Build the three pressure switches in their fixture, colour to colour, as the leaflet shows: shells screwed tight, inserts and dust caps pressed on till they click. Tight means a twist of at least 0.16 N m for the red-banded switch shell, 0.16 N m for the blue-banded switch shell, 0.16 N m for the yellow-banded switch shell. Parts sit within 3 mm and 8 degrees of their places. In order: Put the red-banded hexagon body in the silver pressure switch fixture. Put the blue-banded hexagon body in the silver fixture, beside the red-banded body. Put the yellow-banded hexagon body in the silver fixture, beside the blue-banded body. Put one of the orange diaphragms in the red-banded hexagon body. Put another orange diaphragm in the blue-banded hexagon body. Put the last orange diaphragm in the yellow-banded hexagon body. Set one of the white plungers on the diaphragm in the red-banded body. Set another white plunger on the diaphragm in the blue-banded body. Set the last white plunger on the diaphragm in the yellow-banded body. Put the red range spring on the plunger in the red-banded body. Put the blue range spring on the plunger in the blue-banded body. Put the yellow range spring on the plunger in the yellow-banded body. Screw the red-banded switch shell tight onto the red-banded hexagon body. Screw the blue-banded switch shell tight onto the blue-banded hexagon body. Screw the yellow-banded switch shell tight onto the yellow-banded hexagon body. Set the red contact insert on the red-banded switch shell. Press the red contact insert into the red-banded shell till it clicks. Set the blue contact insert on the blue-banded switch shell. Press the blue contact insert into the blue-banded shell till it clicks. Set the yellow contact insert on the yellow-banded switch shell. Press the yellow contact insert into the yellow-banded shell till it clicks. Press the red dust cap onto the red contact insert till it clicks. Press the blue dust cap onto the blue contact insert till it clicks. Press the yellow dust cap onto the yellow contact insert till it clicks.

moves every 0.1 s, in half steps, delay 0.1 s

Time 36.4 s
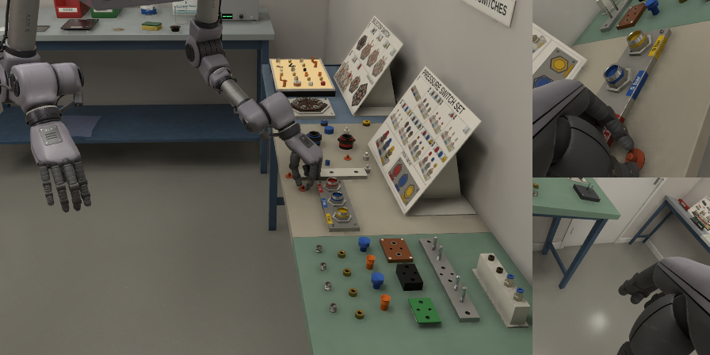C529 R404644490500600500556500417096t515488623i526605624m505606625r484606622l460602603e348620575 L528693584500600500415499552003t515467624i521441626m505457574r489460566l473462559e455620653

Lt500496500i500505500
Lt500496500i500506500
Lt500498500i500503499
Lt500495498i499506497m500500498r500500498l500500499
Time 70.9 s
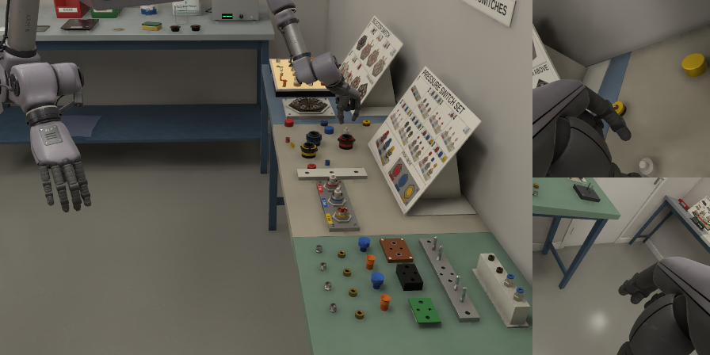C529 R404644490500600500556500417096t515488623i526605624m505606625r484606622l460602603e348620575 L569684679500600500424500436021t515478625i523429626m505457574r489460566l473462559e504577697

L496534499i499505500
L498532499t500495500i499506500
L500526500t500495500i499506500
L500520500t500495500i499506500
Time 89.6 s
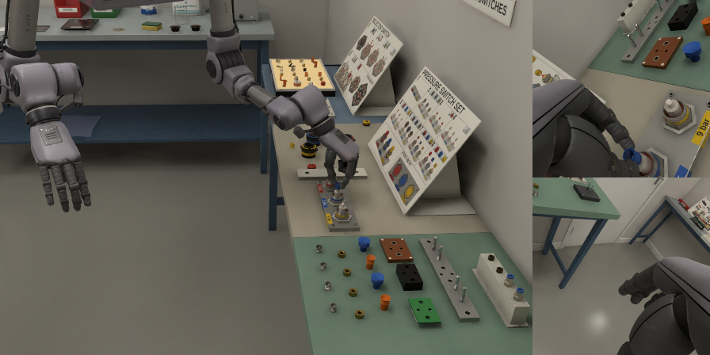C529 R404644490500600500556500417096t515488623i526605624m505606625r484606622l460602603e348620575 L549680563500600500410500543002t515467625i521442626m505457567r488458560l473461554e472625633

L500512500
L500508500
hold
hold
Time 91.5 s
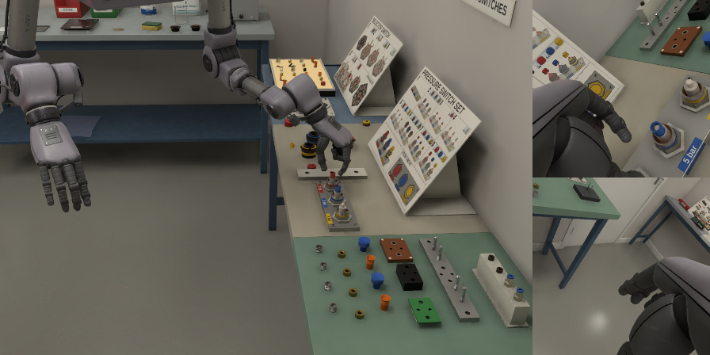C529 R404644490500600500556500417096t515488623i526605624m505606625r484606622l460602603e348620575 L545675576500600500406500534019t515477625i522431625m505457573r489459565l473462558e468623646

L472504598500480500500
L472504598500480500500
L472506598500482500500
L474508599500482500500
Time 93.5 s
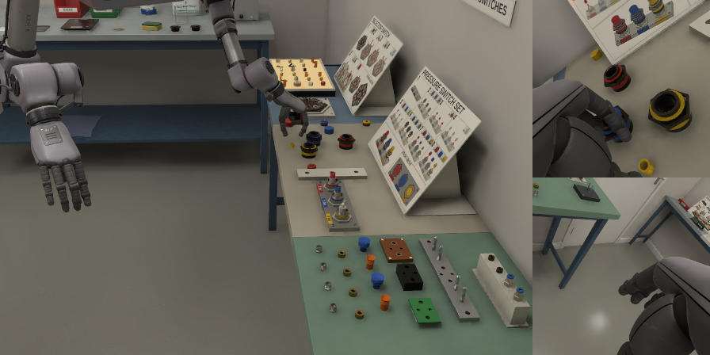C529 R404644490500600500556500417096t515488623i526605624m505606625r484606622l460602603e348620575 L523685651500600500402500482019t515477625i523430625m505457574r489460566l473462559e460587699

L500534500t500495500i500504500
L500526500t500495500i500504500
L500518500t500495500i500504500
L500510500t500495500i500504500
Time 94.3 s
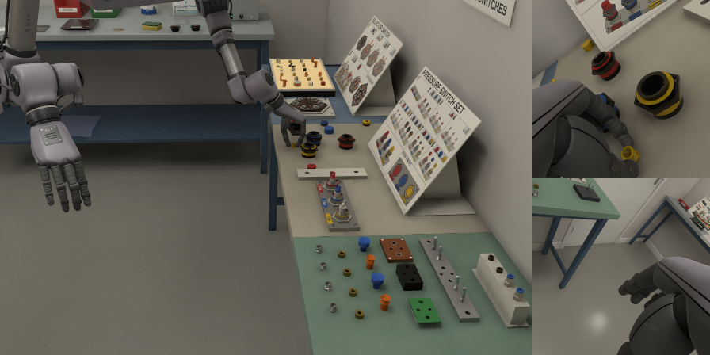C529 R404644490500600500556500417096t515488623i526605624m505606625r484606622l460602603e348620575 L523694651500600500402500482003t515465625i522439626m505457574r489460566l473462559e458593694

Li500505498m500500497r500500497l500500498
L500494500t501493498i500506498
L501474496500506500500m500500497r500500497l500500498
L504456489500514500500t501495499m500500497r500499498l500500498
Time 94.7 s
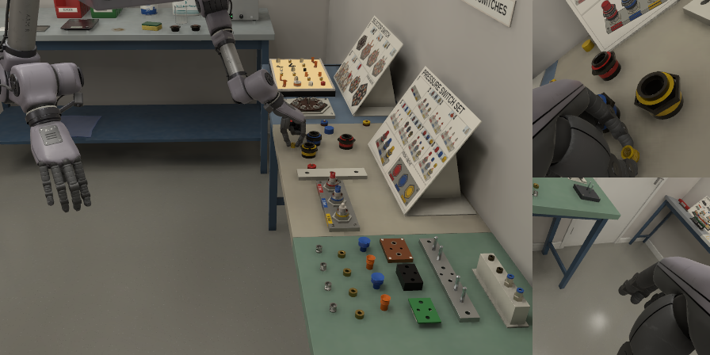C529 R404644490500600500556500417096t515488623i526605624m505606625r484606622l460602603e348620575 L523693651500600500402500482002t515464624i522439625m505457571r489460563l473462558e458592694

L510444465500518500500r500499498
L514440441500518500500l500499498
L519448422500518500500
L523460411500520500500
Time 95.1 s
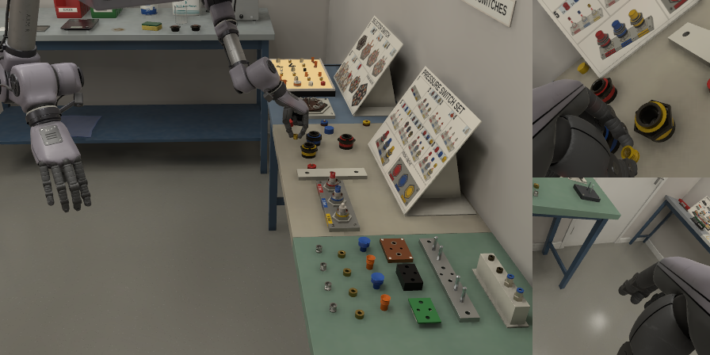C529 R404644490500600500556500417096t515488623i526605624m505606625r484606622l460602603e348620575 L525682644500600500400500494001t515464624i522440625m505457569r489459561l473462555e462588698

L524470402500520500500
L524476400500520500500
L525482399500520500500
L525486399500520500500
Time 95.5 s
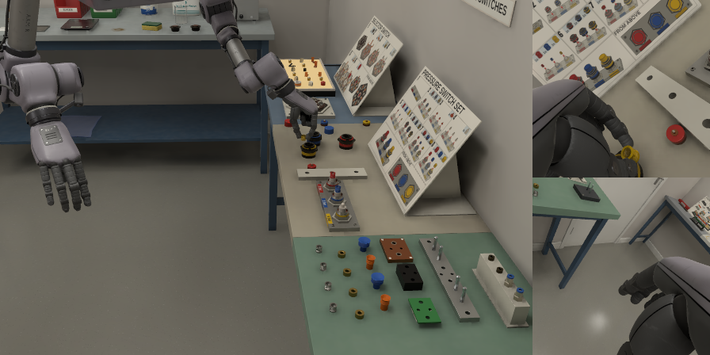C529 R404644490500600500556500417096t515488623i526605624m505606625r484606622l460602603e349620575 L529675627500600500400500507001t515464624i522440625m505457569r489459561l473461555e462598690

L523490398500520500500
L524494400500520500500
L526496397500520500500
L525498399500520500500
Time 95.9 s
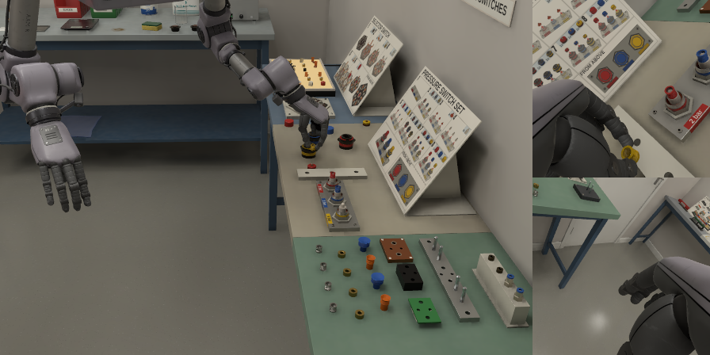C529 R404644490500600500556500417096t515488623i526605624m505606625r484606622l460602603e349620575 L535673605500600500402500521001t515464624i522440625m505457569r489459561l473461555e462613672

L525500399498520499500
L525502399498520499500
L524502400500518500500
L524506400500518500500
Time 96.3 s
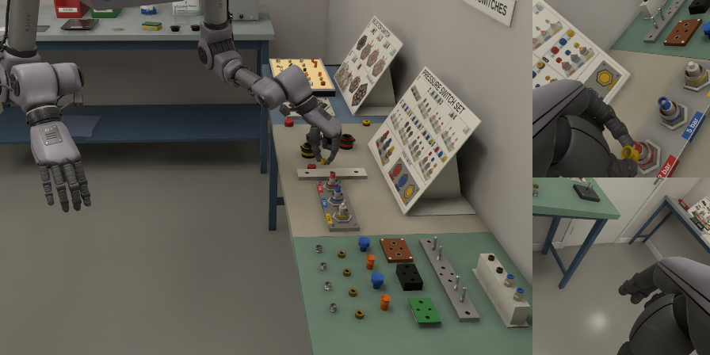C529 R404644490500600500556500417096t515488623i526605624m505606625r484606622l460602603e349620575 L541673580500600500407500538001t515464624i522440625m505457569r489459561l473461555e465622651

L525508399500520500500
L527510399500520500500
L524512407498520499500
L521514416498518499500t502494499m500500499
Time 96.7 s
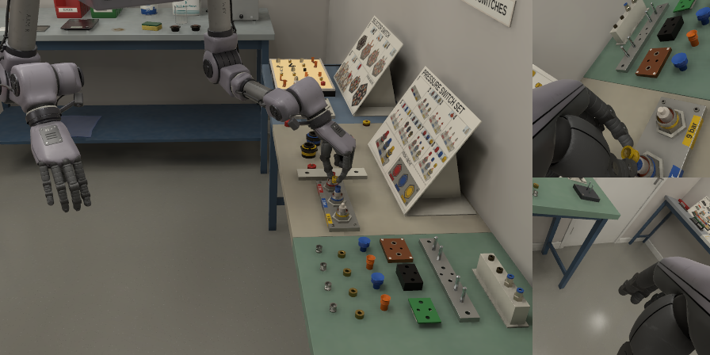C529 R404644490500600500556500417096t515488623i526605624m505606625r484606622l460602603e349620575 L547675559499600501414499550001t515464624i522440625m505457569r489459561l473461555e471625630

L514518435500516500500r500499499
L509518457500512500500
L505512480498506499500
L502504494
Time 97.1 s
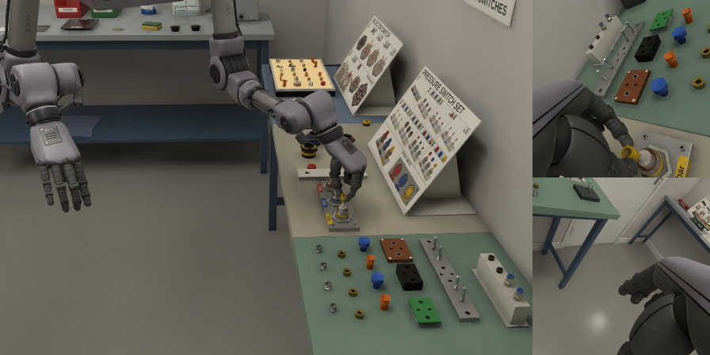C529 R404644490500600500556500417096t515488623i526605624m505606625r484606622l460602603e349620575 L550678544499600501420499561001t515464625i522439625m505457568r488458560l473461555e476624618

hold
hold
L497502503
L494506504
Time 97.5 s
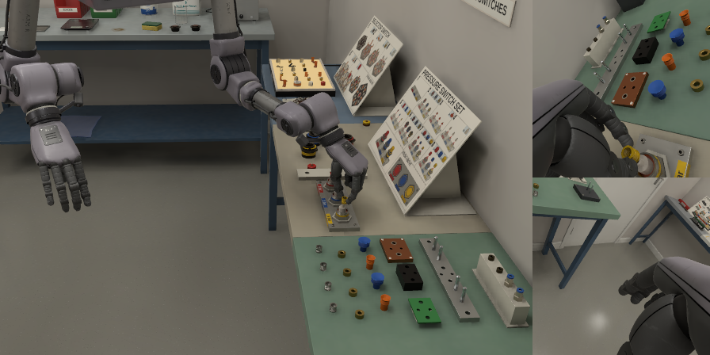C529 R404644490500600500556500417096t515488623i526605624m505606625r484606622l460602603e348620575 L550679543500600500421500561001t515464625i522439625m505457568r488458560l473461555e476624618

L495510502
L499514502
L499512502
L500510500
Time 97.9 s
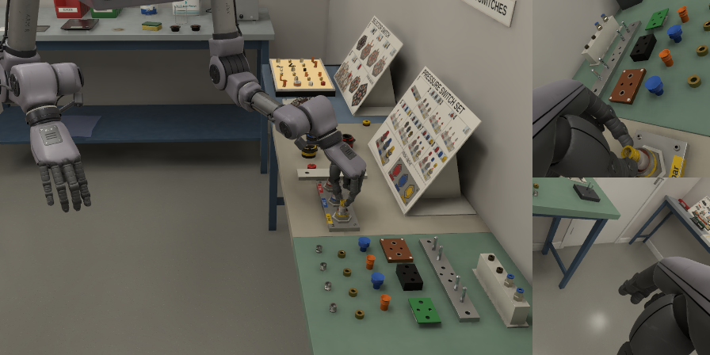C529 R404644490500600500556500417096t515488623i526605624m505606625r484606622l460602603e348620575 L550681544500600500421500561001t515464625i522439625m505457568r488458560l473461555e476624618

hold
hold
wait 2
Lt501497499i500503499
L500500500500498500500t500499500i500501500
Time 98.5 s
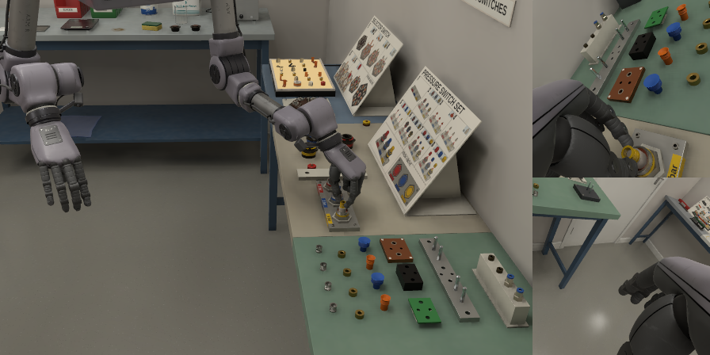C529 R404644490500600500556500417096t515488623i526605624m505606625r484606622l460602603e348620575 L550682544500600500421500561001t515464625i522439625m505457568r488458560l473461555e476624618

L500500500500500500500t500501500i500499500
L500500500500504500500t500501500
Lt500501500i500499500
L500496500500498500500t500501500i500499500
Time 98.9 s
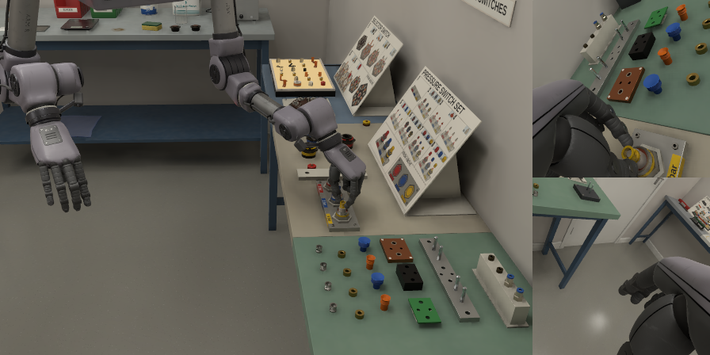C529 R404644490500600500556500417096t515488623i526605624m505606625r484606622l460602603e348620575 L550682544500600500421500562003t515466625i522438625m505457568r488458560l473461555e476624618

L500480500t500505500i500495500
L501464504t500507500i500494500m500500503r500501503l500501502
L503462520i500496500m500500505r500501504l500501504
L505472534t500503499i500499500m500500505r500501505
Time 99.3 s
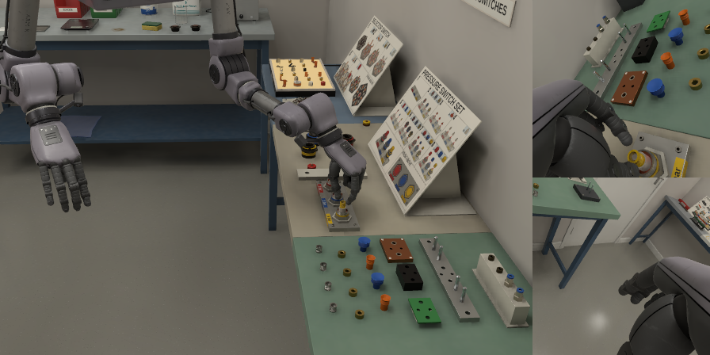C529 R404644490500600500556500417096t515488623i526605624m505606625r484606622l460602603e348620575 L550678544500600500421500561009t515470625i522434625m505457568r488459560l473462555e476625619

L503486527i500502500l500500503
Lm500500502
hold
Lr500500501
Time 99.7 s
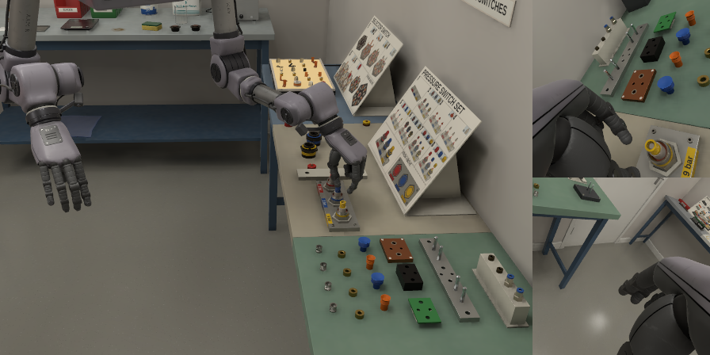C529 R404644490500600500556500417096t515488623i526605624m505606625r484606622l460602603e348620575 L550674549500600500421500561012t515473624i522434626m505457573r489460565l473462559e476625623

hold
Lt500504501i501494501m500500504
Lt500516503i502481503m500495523
Lt500530501i503470501m500472544
Lt501534498i503470498m500448544
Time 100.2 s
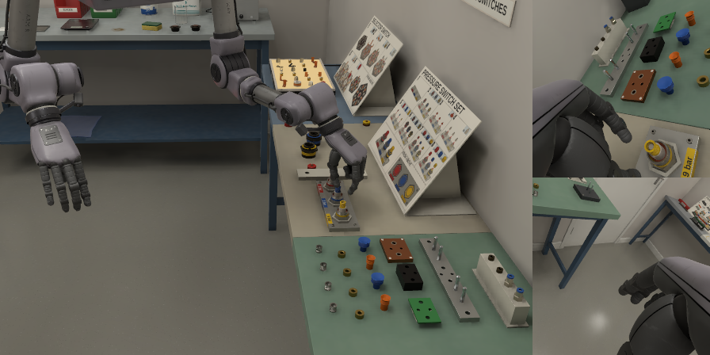C529 R404644490500600500556500417096t515488623i526605624m505606625r484606622l460602603e348620575 L550674549500600500421500561020t515477625i523427627m505457581r489460566l473462559e476625623

Lt501525496i502478496m500447527
Lm500462508
Lm500482501
hold
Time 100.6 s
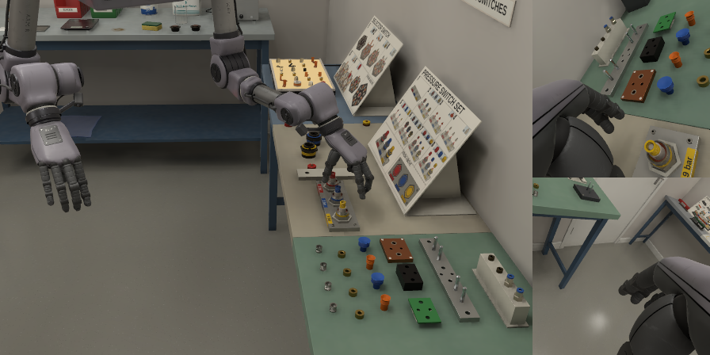C529 R404644490500600500556500417096t515488623i526605624m505606625r484606622l460602603e348620575 L550674549500600500421500561096t515511623i526395625m505401625r489460566l473462559e476625623

hold
L504500525500488500500t500493502i500504501m500502500
L509500552500474500500t500489502i499508501m500506500
L514500581502468501500t500486502i499510501m500509500
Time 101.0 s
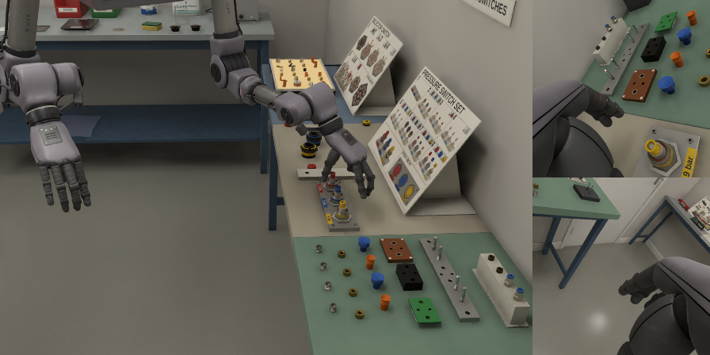C529 R404644490500600500556500417096t515488623i526605624m505606625r484606622l460602603e348620575 L551674550500600500419500558096t515511623i526395625m505394626r489460566l473462559e476625624

L515500595502470501500t500488500i499510500m500511500
L517502602501470498500t499498500i500505500m500511500
L517502608501468498500t499499500i500504500m500504500
L516502605500470500500t500498500i500504500m500504500
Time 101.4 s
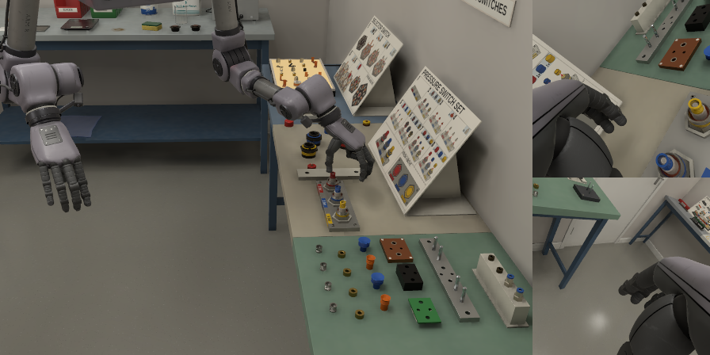C529 R404644490500600500556500417096t515488623i526605624m505606625r484606622l460602603e348620575 L554674570500600500407500538074t515497625i525408626m505407626r489460566l473462559e476624640

L517502608500470500500t500496500i500501500m500500499r500500499
L517502608500470500500t500495500m500501500r500500497l500500498
L518502606502470501500t500501500i500501500m500502500r500501500l500500501
L518504606502470501500t500501500i500501500m500501500l500500501
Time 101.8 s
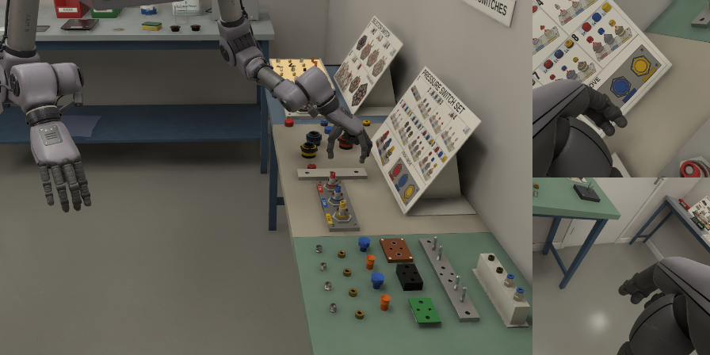C529 R404644490500600500556500417096t515488623i526605624m505606625r484606622l460602603e348620575 L557674593500600500401500516070t515495625i524410626m505409625r489459565l473462559e481618660

L518504606500470500500t500498500i500502500m500503500r500500499l500500499
L517506608500468500500t500502500i500499500m500501500r500500501l500501500
L517506608500468500500t500498500i500502500m500502500r500499500l500500499
L517506608500470500500t500502500i500501500m500499500r500500502l500500501
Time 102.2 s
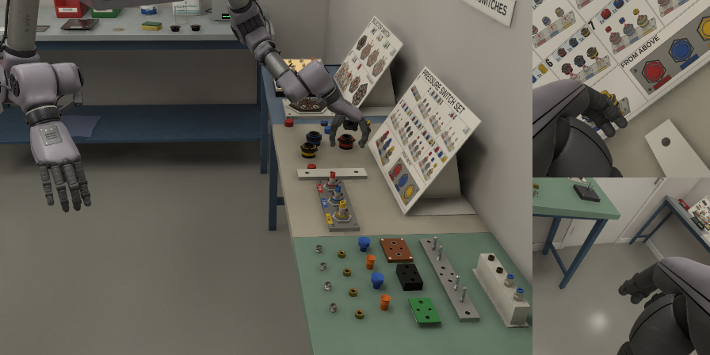C529 R404644490500600500556500417096t515488623i526605624m505606625r484606622l460602603e348620575 L560675614500600500400500496068t515494625i524411626m505412625r489460565l473462559e488606678

L516506605502470501500t500499500m500501500r500500501
L517510603502470501500t500497500i500501500m500502500r500500498l500500499
L516514599501470498500r500500497l500500497
L514518579501472498500i500501500r500500497
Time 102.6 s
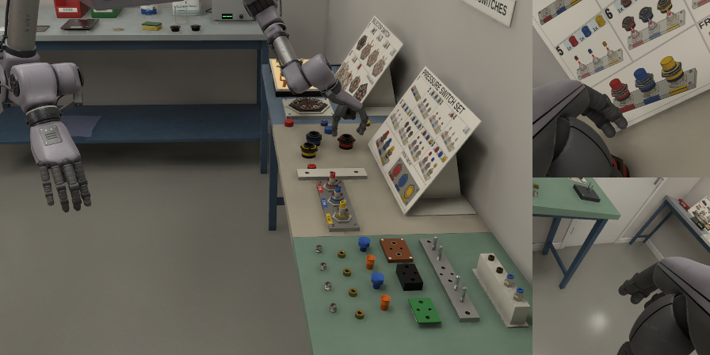C529 R404644490500600500556500417096t515488623i526605624m505606625r484606622l460602603e348620575 L564677640499600500405499470067t515494625i524412626m505413625r489460566l473462559e497590691

L509520558502476501500t500502500i500499500m500498500r500500502l500500502
L505514534502484501500l500500503
L502504511500494500500
hold
